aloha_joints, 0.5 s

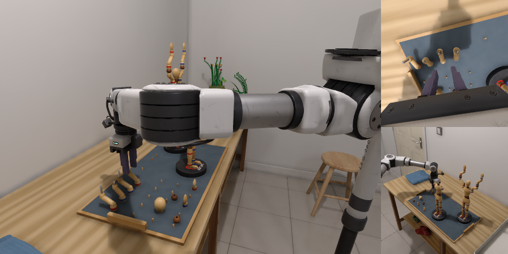R joints -41 93 99 91 87 81 -49, 792 -39 109, -1 -1 -100, 0 -100 1, 32. Torso joints 672. Base. Camera 395 523 486, 30 -89 -34, -94 -33 1
[-0.718, 1.619, 1.719, 1.584, 1.510, 1.416, -0.861, 0.29, 0.672, 0.000, 0.000, 0.000]

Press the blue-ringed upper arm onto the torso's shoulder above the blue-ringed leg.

[-0.706, 1.555, 1.782, 1.556, 1.570, 1.353, -0.854, 0.29, 0.672, 0.000, 0.000, 0.000]
